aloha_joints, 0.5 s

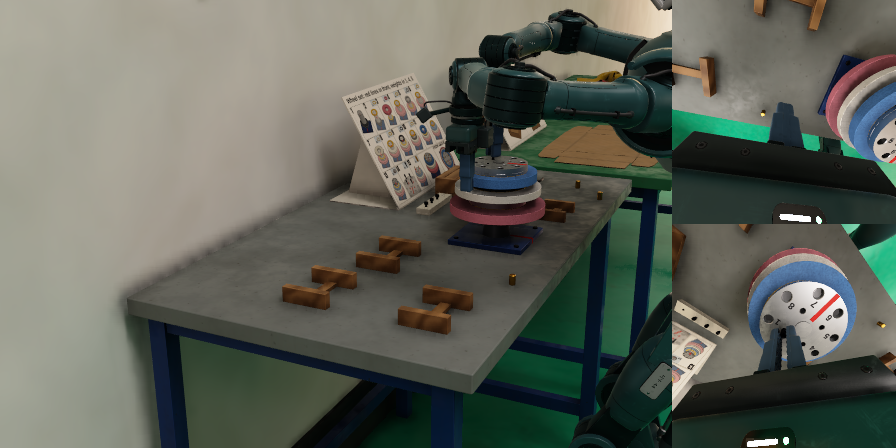R joints 101 13 -94 96 -80 87 -151, 412 16 190, 1 0 -100, -80 60 -1, 9. L joints 105 58 -101 119 -82 88 60, 389 232 172, 0 1 -100, 0 -100 -1, 0. Torso joints 422. Base. Camera -166 1730 620, 47 -83 -31, -88 -48 -3
[1.837, 1.015, -1.768, 2.086, -1.433, 1.535, 1.052, 0.00, 1.770, 0.228, -1.637, 1.677, -1.391, 1.527, -2.635, 0.08, 0.422, 0.000, 0.000, 0.000]

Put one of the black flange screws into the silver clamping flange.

[1.840, 1.015, -1.766, 2.084, -1.430, 1.538, 1.051, 0.01, 1.782, 0.224, -1.662, 1.674, -1.381, 1.504, -2.639, 0.00, 0.420, 0.000, 0.000, 0.000]
